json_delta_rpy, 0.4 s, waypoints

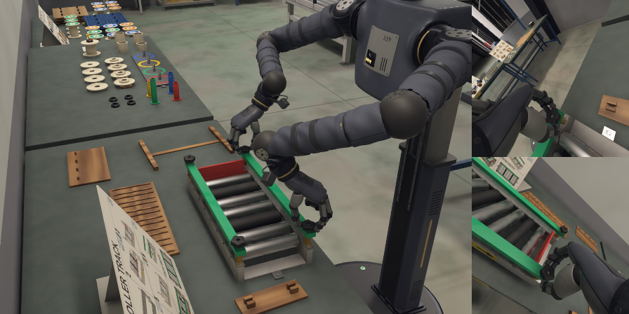R 460 -164 115, 0 0 -100, 100 3 0, 30, tips 15 24 124, 24 70 126, 6 68 126, -10 43 56, -22 42 51. L 460 261 115, 0 0 -100, 83 -56 0, 30, tips 14 -23 125, 24 -69 126, 6 -68 126, -10 -43 56, -22 -42 51. Base. Camera 942 1092 830, -29 -82 -49, -94 35 -2

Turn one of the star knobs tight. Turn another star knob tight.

{"right": {"position": {"x": -1.4, "y": 2.2, "z": -0.1}, "rotation": {"roll": 0.1, "pitch": 0.7, "yaw": 33.7}, "grip": 0.42, "thumb": {"thumb_x": 0.7, "thumb_y": -5.1, "thumb_z": -0.1}, "index": {"index_x": -0.5, "index_y": 3.9, "index_z": 0.0}, "middle": {"middle_x": 0.0, "middle_y": 7.1, "middle_z": -0.8}, "ring": {"ring_x": 0.0, "ring_y": -1.5, "ring_z": 4.0}, "little": {"little_x": 0.5, "little_y": -1.5, "little_z": 3.0}}, "left": {"position": {"x": -0.9, "y": 0.6, "z": -0.3}, "rotation": {"roll": 0.2, "pitch": 0.0, "yaw": 32.9}, "grip": 0.43, "thumb": {"thumb_x": 0.4, "thumb_y": 5.0, "thumb_z": 0.0}, "index": {"index_x": -0.4, "index_y": -5.8, "index_z": -0.1}, "middle": {"middle_x": 0.0, "middle_y": -5.2, "middle_z": -0.1}, "ring": {"ring_x": 0.0, "ring_y": 2.5, "ring_z": 3.5}, "little": {"little_x": 0.0, "little_y": 1.5, "little_z": 3.5}}, "base": {"forward": 0.1, "left": 0.0, "turn_left": 0.0}}
